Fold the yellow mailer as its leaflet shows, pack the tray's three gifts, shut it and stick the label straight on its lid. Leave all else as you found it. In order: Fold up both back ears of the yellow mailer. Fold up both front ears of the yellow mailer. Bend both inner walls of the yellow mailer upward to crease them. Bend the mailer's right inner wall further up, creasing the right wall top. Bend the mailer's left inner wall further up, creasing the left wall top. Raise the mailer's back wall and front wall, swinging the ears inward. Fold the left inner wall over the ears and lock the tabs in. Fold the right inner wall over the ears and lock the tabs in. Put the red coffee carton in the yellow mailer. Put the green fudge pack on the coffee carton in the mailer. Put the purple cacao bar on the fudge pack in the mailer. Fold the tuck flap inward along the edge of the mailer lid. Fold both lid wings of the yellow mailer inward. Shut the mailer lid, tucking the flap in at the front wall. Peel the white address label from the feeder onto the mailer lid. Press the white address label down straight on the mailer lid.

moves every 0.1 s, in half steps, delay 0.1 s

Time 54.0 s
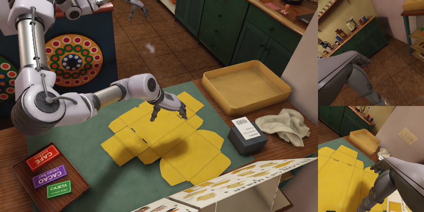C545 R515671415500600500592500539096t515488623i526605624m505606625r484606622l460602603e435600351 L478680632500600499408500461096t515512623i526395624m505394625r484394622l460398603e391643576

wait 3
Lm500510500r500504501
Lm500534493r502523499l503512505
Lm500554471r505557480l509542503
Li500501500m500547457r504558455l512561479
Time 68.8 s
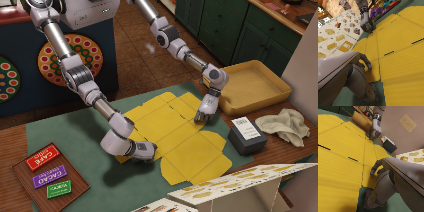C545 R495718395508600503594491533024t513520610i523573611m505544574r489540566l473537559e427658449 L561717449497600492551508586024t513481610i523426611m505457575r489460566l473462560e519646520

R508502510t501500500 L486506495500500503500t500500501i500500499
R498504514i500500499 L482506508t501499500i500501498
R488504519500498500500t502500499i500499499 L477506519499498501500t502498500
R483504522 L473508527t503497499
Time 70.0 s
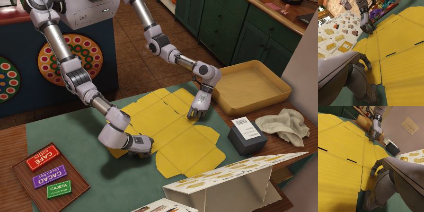C545 R491718402509600503593491535026t515517609i523573610m505544574r489540566l473537559e422667456 L554718456496600493549508587026t516482608i523427609m505457575r489460566l473462560e509665530

Rt502507499
Lt502493499
Rt502508499
R503500503500500500500t502508498
R504494504 L494496497t502492499
R506484505t502508498 L493484496
R510470507501500499500 L490470493
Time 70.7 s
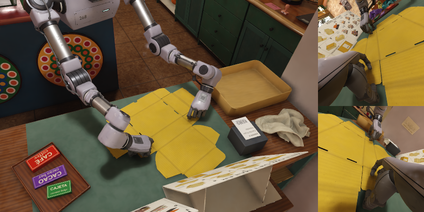C545 R491717402508600503593491535025t515518609i523573610m505544574r489540566l473537559e422667456 L554717456496600493549508587025t515482609i523427609m505457575r489460566l473462560e509665531

R515458511503500497500 L485458489496500502500t502491499
R522452517503500494500t503509498 L479454484494500503500
R528452523504500493500t503510498 L474454479493498505500t503489498
R531462528505500491500 L466460475492498506500
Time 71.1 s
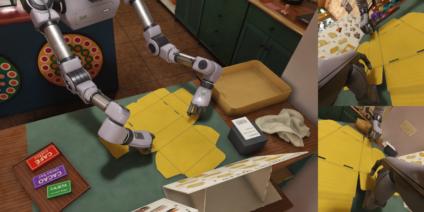C545 R493708404510599503593489535026t515518608i523573610m505544574r489540566l473537559e423667457 L552709454496599491549510587027t514483609i523427609m505457575r489460566l473462560e508666530

R531472534505500488500t502510498 L459472474489500509500t503489498
R533486538505500486500t502509499 L456486474488500510500
R534498539508500483500 L455498475485500511500
R534498534509500478500t499498502 L459498474479500511500t501498500
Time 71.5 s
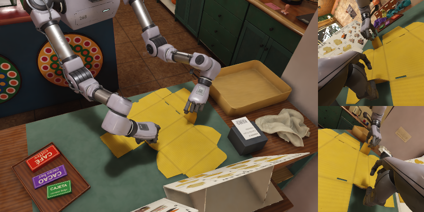C545 R500703410518598507592481535016t517527606i523573610m505544574r489540566l473537559e424669461 L544703448490598483548519586016t517473607i523427609m505457575r489460566l473462560e504668530

R535498530510500474500t498493502 L466500469475500512500t500501500
R533508530510500474500t498493502 L467508470475500515500t499504501
R533518530511500473500 L466518475475500515500t499506501
R530526527510500474500 L468526476477500514500t499506501
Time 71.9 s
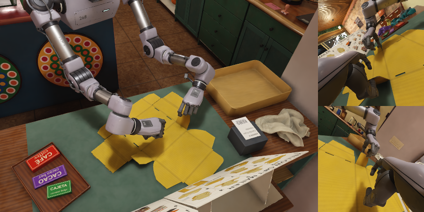C545 R508703417535593514587463533022t516521608i523573610m505544574r489540566l473537559e422672463 L537704442481593467545538581018t517475608i523427609m505457575r489460566l473462560e502671532

R522532520507500477500t500499500 L475532480479500511500t499505501
R516532515505500483500 L481534485485500508500
R509532511505502488500 L487534491489498506500
R506522505 L493522493
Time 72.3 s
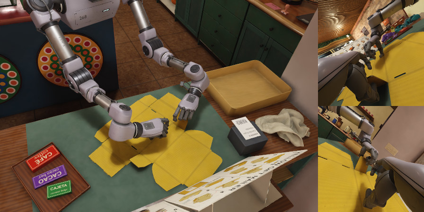C545 R513709421548586518580449531023t516520609i523573610m505544574r489540566l473537559e421673464 L532710438475586456542551575024t516481609i523427609m505457575r489460566l473462560e501672533

R503512503 L497510497
Lt499500499
hold
R490484491499500504500 L510484509504500498500
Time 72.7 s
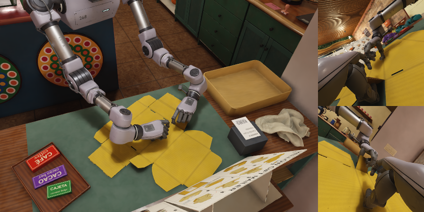C545 R513712422549585519580447530023t516520609i523573610m505544574r489540566l473537559e421673464 L531712437475585454541552575024t515481609i523427609m505457575r489460566l473462560e501672533

R472458474494498513500 L532456527512502492500
R460440461491498519500 L550434537518500489500t500499500
R457434458494500519500 L550428537521500489500
R460440464494502519500 L540440531521500489500
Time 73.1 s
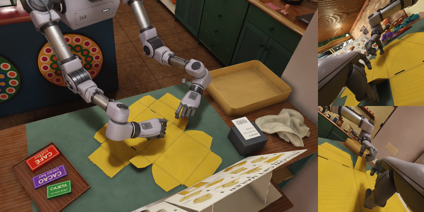C545 R507703416541590515584456532023t516520609i523573610m505544574r489540566l473537559e419672461 L538702443479590462544543579024t515481608i523427609m505457575r489460566l473462560e504671535

R470450470488502522500 L524456522519502488500
R485468475484506521500 L503474506518508486500
R499486480478510515500 L475488486515518484500
R508498483474514511500 L455500472513526482500
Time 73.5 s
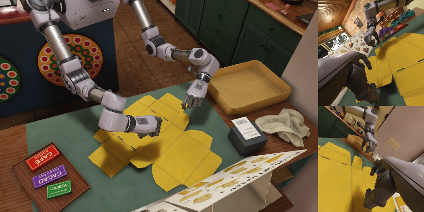C545 R501694410529596506590471532023t516520609i523573610m505544574r489540566l473537559e422671461 L542694447487596475550528582024t515481608i523427609m505457575r489460566l473462560e504668529

R508502483471516508500 L448502468515530481500
R509502484472516507500 L452502470515530481500
R509502484472516507500 L452500470512528481500
R511500483472516507500 L451500471512528481500
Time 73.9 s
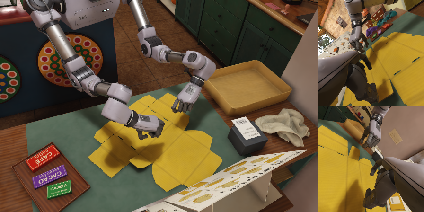C545 R503695405522596484595483527023t516520609i523573610m505544574r489540566l473537559e426672468 L532695441496599486569513571024t515481608i523427609m505457575r489460566l473462560e497662518

R511502483471516508500 L451502471513528482500
R508502485478514507500 L464500478511520485500
L483500489505510491500
R500500500497502500500
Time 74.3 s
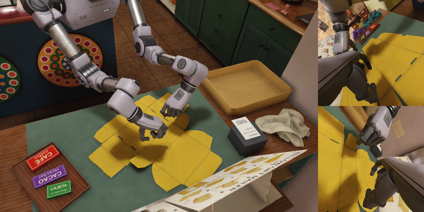C545 R504694401515593466598491519023t516520609i523573610m505544574r489540566l473537559e430672474 L524695436506600493581499559024t515480608i523427609m505457575r489460566l473462560e491656511

hold
R501500501
hold
L500500500
hold
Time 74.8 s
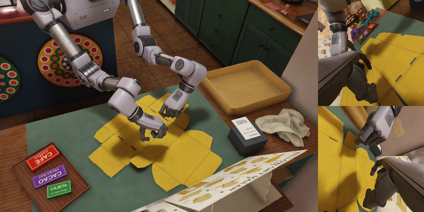C545 R504695401515592465598491519023t516520609i523573610m505544574r489540566l473537559e430672474 L523695436506600494581499559024t515480608i523427609m505457575r489460566l473462560e492656511

hold
hold
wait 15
B506497504
B518491511
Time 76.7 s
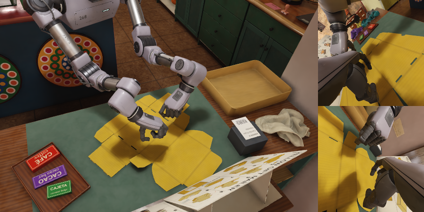C545 R505695401515593465598491519023t516520609i523573610m505544574r489540566l473537559e431672473 L524695436506600494581499559024t515480608i523427609m505457575r489460566l473462560e492656510

B533485519
B545480526
B553477530
B556476532
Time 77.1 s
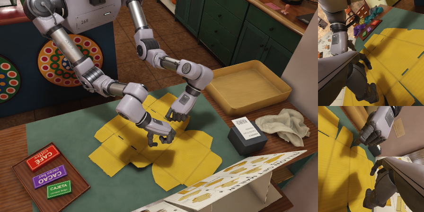C545 R518694391517592466596491525023t516520609i523573610m505544574r489540566l473537559e441672457 L535695427507600494577499564024t515480608i523427609m505457575r489460566l473462560e500656498

B555476532
B549478529
B540482524
B527488516
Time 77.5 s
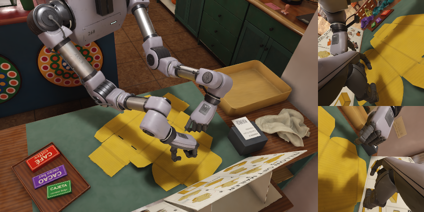C545 R539694377520592468594491533023t516520609i523573610m505544574r489540566l473537559e456672437 L553695414507600494571499570024t515480608i523427609m505457575r489460566l473462560e511656483

R496504507500500500500 B513494508
hold
hold
hold
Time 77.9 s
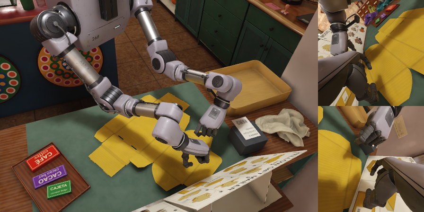C545 R544695375521592468593491535023t516520609i523573610m505544574r489540566l473537559e458672435 L557695412507600495570499572024t515480608i523427609m505457575r489460566l473462560e513656481

hold
hold
hold
hold
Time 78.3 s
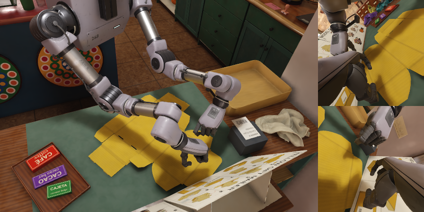C545 R544694375521592468593491535023t516520609i523573610m505544574r489540566l473537559e458672435 L557695413507600495570499572024t515480608i523427609m505457575r489460566l473462560e512656481

hold
hold
hold
hold
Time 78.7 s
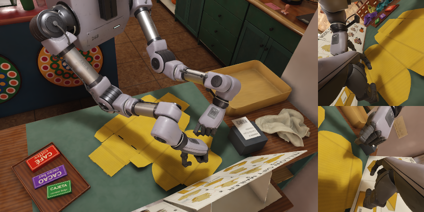C545 R544695375521592468593491535023t516520609i523573610m505544574r489540566l473537559e458672435 L557695413507600495570499572024t515480608i523427609m505457575r489460566l473462560e513656481

hold
hold
R508530494490496499500 L503530514500494500500
R516560488480492498500 L506562529500488500500
R521576489476490500500 L505578539500484500500
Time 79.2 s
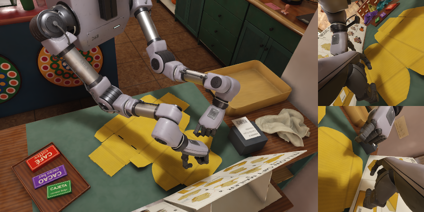C545 R545700374522590463592493538023t516520609i523573610m505544574r489540566l473537559e458673435 L557701415507600495567499574024t515480608i523427609m505457575r489460566l473462560e511660484

R521572489476490500500 L503574535500486500500
R519556485482492499500 L505562524500490500500
R518542484487496499500 L505552515500494500500
R516530485493498499500 L502540507
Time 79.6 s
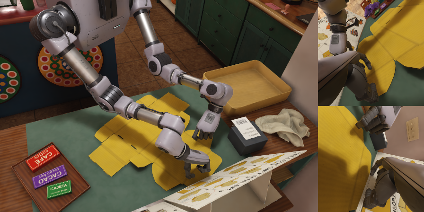C545 R550712371525584452590498544023t516520609i523573610m505544574r489540566l473537559e459672435 L558715421507600496561499579024t515480608i523427609m505457575r489460566l473462560e510666489

R515522487 L500530503
R516512485 L500518500
R518502484 L501510501500498500500
R518498484 Li500499502
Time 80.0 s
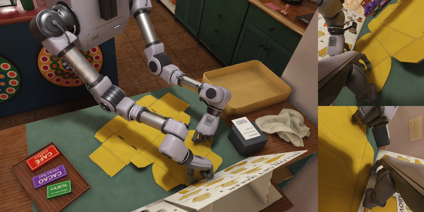C545 R553715368525584452590498544023t516520608i523573610m505544574r489540566l473537559e461669432 L558718421507600495560500580023t515480608i523427608m505457575r489460566l473462560e510666490

R518498484 Lt500500501
R518500481t498499500 Lt501500501i500499503
R516500479
R516500479t498498501 Lt501501501
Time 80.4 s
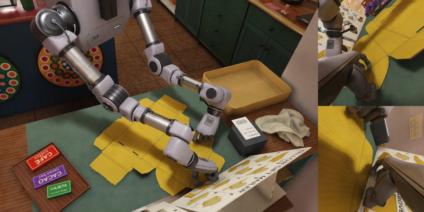C545 R557715365525584452590498544023t516521608i523573609m505544574r489540566l473537559e465664427 L559717420507600495560500580023t516480608i523427609m505457575r489460566l473462560e510667490

R516500479
R516498479i500501501 Li500500503
R515498481
R509498487 Lt500501500
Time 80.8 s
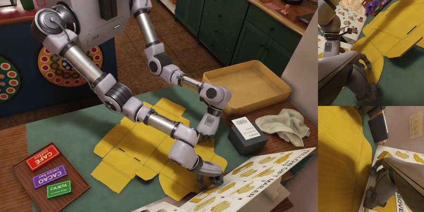C545 R561715361525584452590498544024t515519609i523573609m505544574r489540566l473537559e468658423 L559717420507600495560500580023t516480609i523427609m505457575r489460566l473462560e510666490

Rt501500500 L496512507
hold
Ri500500502 Li500499503
hold
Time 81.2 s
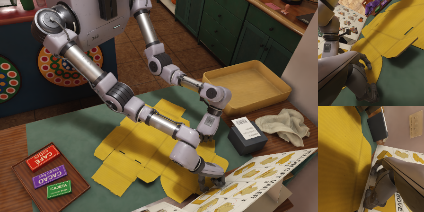C545 R561714361526584452590498544024t516519609i523573610m505544574r489540566l473537559e469657422 L559717420507600494559500580024t516481609i523428610m505457575r489460566l473462560e510667490

hold
Li500498502
hold
hold
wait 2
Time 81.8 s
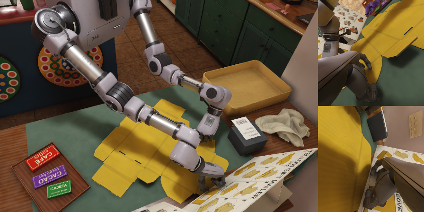C545 R562714361526584452590498544024t516519609i523573610m505544574r489540566l473537559e469657422 L559717420507600494559500580024t516481609i523427610m505457575r489460566l473462560e510667490

R497504497
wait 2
R480502498510490504500i500500501 L496498502
R464500497520478508500i500499500 L492488490501504501500
R457498496524472509500i500500499 L476486461500510503500
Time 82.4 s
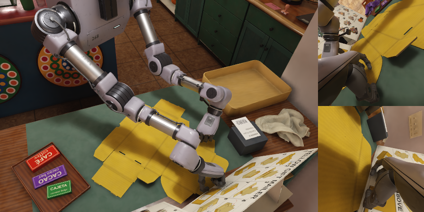C545 R559715361526586457588497548024t516519609i523573611m505544574r489540566l473537559e468656419 L558717421507600495560500580024t516481609i523426611m505457575r489460566l473462560e510666489

R462496498526472507500 L462490438500516506500i500501499
R474510498520480505500 L468508449500514506500i500501498
R487522502 L485522481t500499500
R495522514504500501500 L502520510500506500500
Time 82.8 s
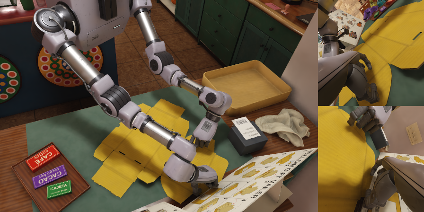C545 R553716360528592474579493561024t516519609i523573610m505544574r489540566l473537559e468649410 L552717411503600495566502575024t516481609i523427610m505457575r489460566l473462560e512659483

R494512527501506501500 L508508524500508500500
R489512539501510501500 L512508535501510501500t499500500i500501500
R487512547501514501500t501501500 L512508543501512501500
R485512549501516501500t502501501 L515508546501516499500i500501501
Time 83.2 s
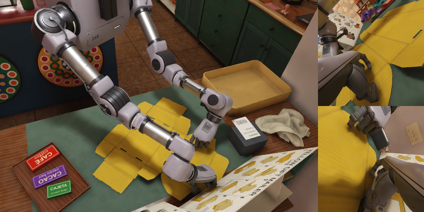C545 R552717366526592472583493556024t514519608i523573609m505544574r489540566l473537559e464660418 L555718416502600495572502570023t516480608i523427609m505457575r489460566l473462560e514660485

R484510550500514500500 L514506548500516500500
R482510549500514500500 L512508546500514500500
R484510547501514501500t502500501i500500501 L512508543500514500500
R488510540501512501500 L507508536503512500500
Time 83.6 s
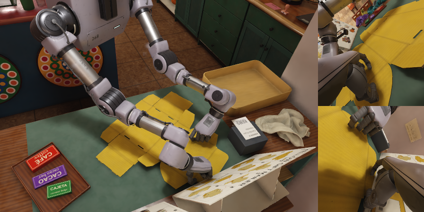C545 R550717373524592470587493548023t514520608i523573609m505544574r489540566l473537559e459669429 L557717423502600494578502563023t515480608i523427609m505457575r489460566l473462560e516662489

R489512530501508501500t503500501 L506508529503508500500t500500501
R490512520 L501508520
Rt503499501 Li500500502
hold
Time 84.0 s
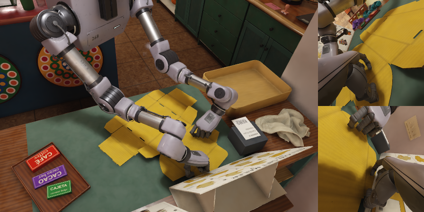C545 R549717378523592469589493544023t515521608i523573610m505544574r489540566l473537559e458672434 L559717427502600495581502559023t515480608i523428609m505457575r489460566l473462560e517662490

Li500499502
R493512507500502500500
hold
hold
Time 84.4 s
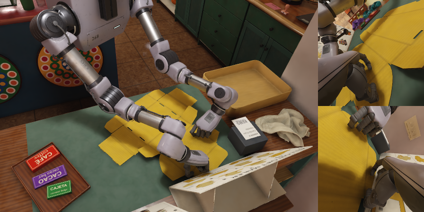C545 R549717378523592469590493544023t515521608i523573610m505544574r489540566l473537559e458672434 L559717427502600495581502559023t515480609i523428610m505457575r489460566l473462560e517662490

Rt503498502 L497508506
hold
R497510506500502500500 L497510506i500498501
R512504505496510499500 L497512506
R524500506493518496500 L497516506
R534494507494522492500 L497518506i500498502
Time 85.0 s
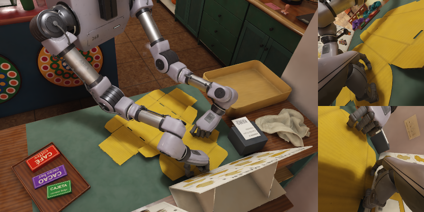C545 R551716378522591466591493540025t517519609i523573610m505544574r489540566l473537559e460671437 L559717427502600495581502559023t515480608i523428609m505457575r489460566l473462560e517662490

R534492501494522492500 L497520506t501501501
R519496491494514495500t499501500
R506500484496506499500t498501499
R498504482 L496520507i500498503
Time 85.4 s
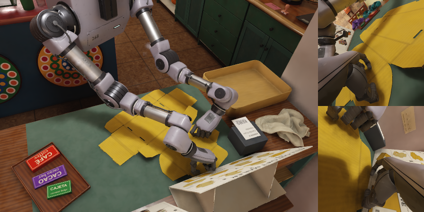C545 R556715376521589459595491529024t517519609i523573610m505544574r489540566l473537559e463669438 L559718427502600495581502559023t515480607i523427608m505457575r489460566l473462560e517662490

R498504485499500501500 Lt501501502
R497504486t497500500 L495520509i500498504
R495504485
R495506482i500499500 Lt501502502
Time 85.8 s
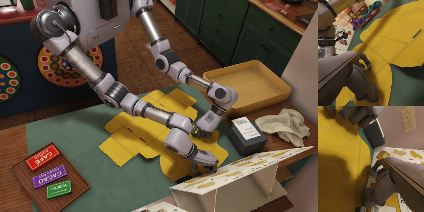C545 R557715375521589459595491529023t517520608i523574610m505544574r489540566l473537559e463669436 L559718426502600494581502559023t515479608i523426609m505457575r489460566l473462560e517662489

R493506480t497499500 Lt501502502
R492506479i500499500
R493506480t496498501 Lt501503502
R494506483i500499500
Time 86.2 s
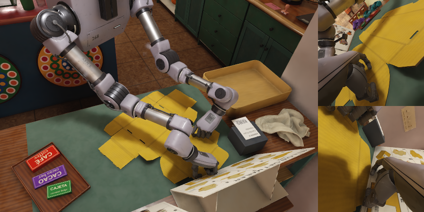C545 R557715373521589459595491529022t517521607i523573609m505544574r489540566l473537559e463668434 L559717426501600494581502559022t515479608i523426609m505457575r489460566l473462560e517662489

Lt501504502
Rt496497501
R493506493t496496502 Li500500504
Lt501505502
Rt496496502r500499500l500501500
Rt495495502
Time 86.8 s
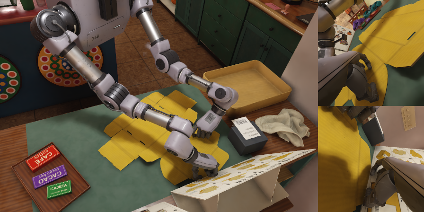C545 R557715372520589459595491528022t516521608i523572610m505544574r489539566l473538559e463668434 L559717426501600494581503559023t516480609i523427610m505457575r489460566l473462560e517662489

Ri500499501 Li500499503
Rt495494502l500500501
hold
Rr500501500
Ri500501500 Lt500505501i500499502
Rt496494502
R494506495l500499500 L495520514
R496494504500496500500 L498490509
R498478514500494500500l500499499 L496450499499500501500t500503501
R481476512501494499500t499498501l500500499 L471434487494496513500t500499500
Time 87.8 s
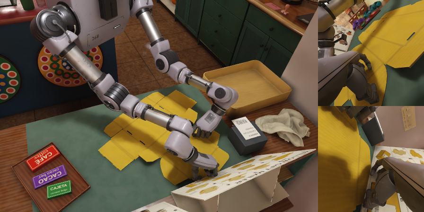C545 R556714372521589459595492530027t512516609i523573610m505544574r489540566l473537560e463668435 L558716427501600495581502559027t516484609i523426612m505457575r489460566l473462560e517662489

R457486496501496496500t503503499 L438446484493492526500t500497499i500501498
R434500483501496496500t503504499 L409468490492492536500t500497499
R427502482503496497500t503504499 L399476495490492537500
R434498480501496496500 L407490510490494534500
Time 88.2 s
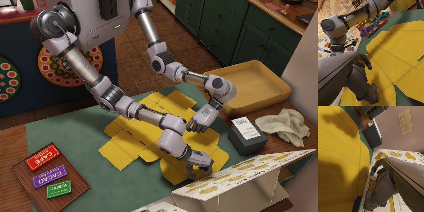C545 R547712371524588460594489532025t514518609i523573610m505544574r489540566l473537559e454675435 L544705424483598489576520562024t516481609i523427610m505457575r489460566l473462560e509668492

R437498480503496494500 L411506527490498532500t500499500
R444502484 L421514533490500529500
R458502489501498499500 L438514527488500525500
R473500491501498499500 L454510521488500522500
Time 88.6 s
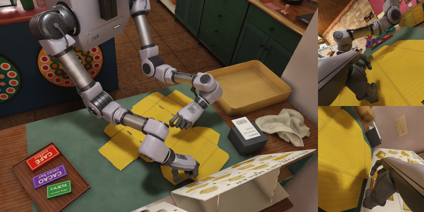C545 R534712368528588462593486534024t516520609i523573610m505544574r489540566l473537559e444680433 L526705428464591481568540561023t516480609i523427610m505457575r489460566l473462560e499678500

R476498491501498499500 L460510520488500519500
R480502495 L469508513492500515500
L486506506496500507500
R501500499
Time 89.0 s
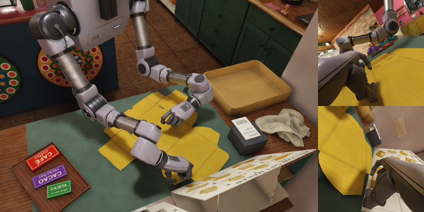C545 R530712367529588463592485535023t516520609i523573610m505544574r489540566l473537559e441681432 L518707432454585475563551558023t516480609i523427610m505457575r489460566l473462560e496681505

L503500500
R500500500
Li500499500
Lt515492503i501490504m500500507r500500502
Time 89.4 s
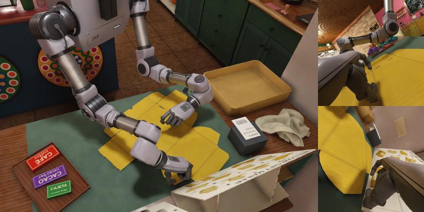C545 R530711366529588463592485535023t516520609i523573610m505544574r489540566l473537559e441681432 L518707431454585475563552558023t516480609i523427610m505457575r489460566l473462560e496681505

Lt538472500i503465506m500486535r500500519l500501507
Lt547451488i505448498m500441550r498470549l498490531
Lt532439472i505448484m500398520r493418542l491451542
Lt502444466i503471485m500413492r491401508l484424521
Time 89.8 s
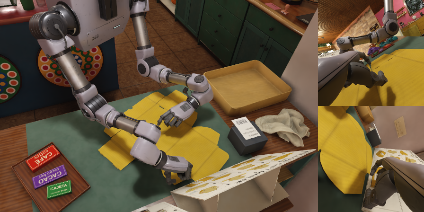C545 R530711367529588463592485535023t516520609i523573610m505544574r489540566l473537559e441681432 L518707432454585475563552558034t569433598i528372610m505395627r487426618l471449595e496681505

Li501489491r493430480l485431491
Lt489486491i500497497
Lt496501503i499511510m500508506r499495495
Lt496515510i495541526m500549519r503527517l502507506
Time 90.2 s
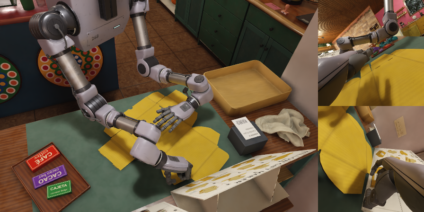C545 R530711366529588463592485535023t516520609i523573610m505544574r489540566l473537559e441681432 L518707431454585475563552558027t559399576i530361601m505352608r480357599l456381588e496681505

Lt488529512i492573525m500590498r507578514l509543517
Lt476540506i493573511m500586465r508595475l516575496
Lt469541498i495550498m500548451r505565448l513566468
Lt476528493r501522461l506533458
